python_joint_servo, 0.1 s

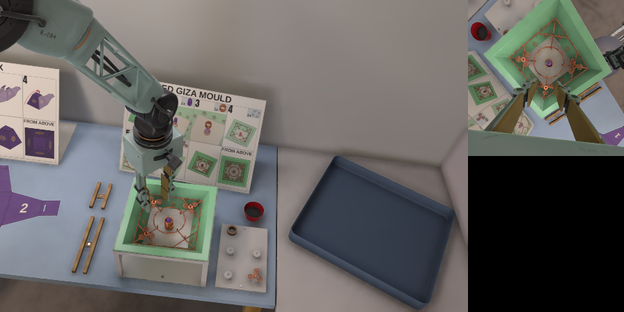R joints 30 30 116 0 34 104, 604 -334 149, 0 0 -100, -71 70 0, 50. Torso joints 148. Camera -108 -509 1126, 68 -2 -73, 9 -99 10
arm.servo_j([0.529, 0.522, 2.025, 0.005, 0.594, 1.817])
arm.gripper.move(0.050)
torso.move(0.148)

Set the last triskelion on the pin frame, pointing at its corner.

arm.servo_j([0.562, 0.494, 1.998, 0.005, 0.651, 1.784])
arm.gripper.move(0.056)
